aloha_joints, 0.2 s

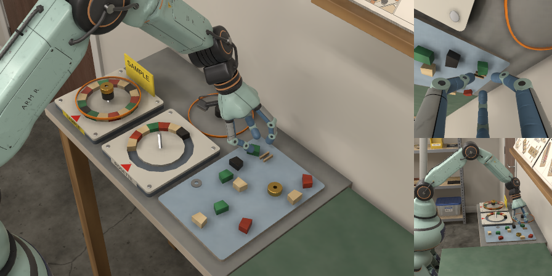R joints -6 40 91 -43 38 37, 598 -39 51, 24 -38 -89, 97 8 23, 35, tips 0 -25 146, 22 13 147, -22 13 146. Torso joints 289. Base. Camera -82 -757 1002, 43 58 -69, 80 -60 -1
[-0.102, 0.697, 1.583, -0.749, 0.658, 0.648, 0.25, 0.000, -0.025, 0.146, 0.022, 0.013, 0.147, -0.022, 0.013, 0.146, 0.289, 0.000, 0.000, 0.000]

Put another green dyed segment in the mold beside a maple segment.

[-0.102, 0.712, 1.586, -0.765, 0.645, 0.668, 0.24, 0.000, -0.026, 0.147, 0.021, 0.012, 0.147, -0.021, 0.013, 0.146, 0.289, 0.000, 0.000, 0.000]
